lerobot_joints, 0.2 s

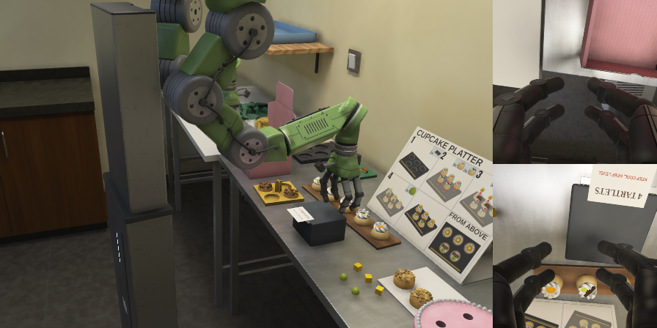R joints -1 -39 70 72 46 -127 -45, 398 -188 123, 0 1 -100, -3 100 1, 50, tips 18 -33 146, 18 33 147, -18 33 146, -18 -33 147. L joints 44 -20 60 67 52 -137 98, 356 461 144, 0 0 -100, 0 -100 0, 24, tips 18 20 147, 18 -20 147, -18 -20 147, -18 20 146. Torso joints 837. Base. Camera -341 -1073 724, 41 82 -40, 90 -45 2
{"right_j1.pos": -1.0, "right_j2.pos": -39.2, "right_j3.pos": 69.7, "right_j4.pos": 71.6, "right_j5.pos": 46.3, "right_j6.pos": -127.5, "right_j7.pos": -45.1, "right_grip.pos": 40, "right_thumb_x.pos": 18.1, "right_thumb_y.pos": -33.1, "right_thumb_z.pos": 146.2, "right_index_x.pos": 18.4, "right_index_y.pos": 33.1, "right_index_z.pos": 146.5, "right_middle_x.pos": -18.4, "right_middle_y.pos": 32.9, "right_middle_z.pos": 146.3, "right_ring_x.pos": -18.4, "right_ring_y.pos": -33.0, "right_ring_z.pos": 146.6, "left_j1.pos": 43.8, "left_j2.pos": -20.0, "left_j3.pos": 60.5, "left_j4.pos": 66.8, "left_j5.pos": 51.8, "left_j6.pos": -137.0, "left_j7.pos": 98.0, "left_grip.pos": 19, "left_thumb_x.pos": 18.4, "left_thumb_y.pos": 20.2, "left_thumb_z.pos": 147.0, "left_index_x.pos": 18.4, "left_index_y.pos": -19.9, "left_index_z.pos": 146.5, "left_middle_x.pos": -18.4, "left_middle_y.pos": -19.9, "left_middle_z.pos": 146.5, "left_ring_x.pos": -18.4, "left_ring_y.pos": 19.7, "left_ring_z.pos": 146.4, "t1.pos": 836.7, "forward.pos": 0.0, "left.pos": 0.0, "turn_left.pos": 0.0}

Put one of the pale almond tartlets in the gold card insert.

{"right_j1.pos": 8.5, "right_j2.pos": -35.0, "right_j3.pos": 66.0, "right_j4.pos": 71.4, "right_j5.pos": 46.2, "right_j6.pos": -128.6, "right_j7.pos": -63.1, "right_grip.pos": 40, "right_thumb_x.pos": 18.1, "right_thumb_y.pos": -33.3, "right_thumb_z.pos": 146.2, "right_index_x.pos": 18.4, "right_index_y.pos": 32.8, "right_index_z.pos": 146.1, "right_middle_x.pos": -18.4, "right_middle_y.pos": 33.2, "right_middle_z.pos": 146.3, "right_ring_x.pos": -18.4, "right_ring_y.pos": -33.2, "right_ring_z.pos": 146.2, "left_j1.pos": 43.7, "left_j2.pos": -20.0, "left_j3.pos": 60.5, "left_j4.pos": 66.8, "left_j5.pos": 51.8, "left_j6.pos": -137.0, "left_j7.pos": 98.1, "left_grip.pos": 19, "left_thumb_x.pos": 18.4, "left_thumb_y.pos": 20.4, "left_thumb_z.pos": 147.1, "left_index_x.pos": 18.4, "left_index_y.pos": -20.2, "left_index_z.pos": 146.6, "left_middle_x.pos": -18.4, "left_middle_y.pos": -20.2, "left_middle_z.pos": 146.6, "left_ring_x.pos": -18.4, "left_ring_y.pos": 19.5, "left_ring_z.pos": 146.7, "t1.pos": 836.7, "forward.pos": 0.2, "left.pos": 0.1, "turn_left.pos": 0.0}
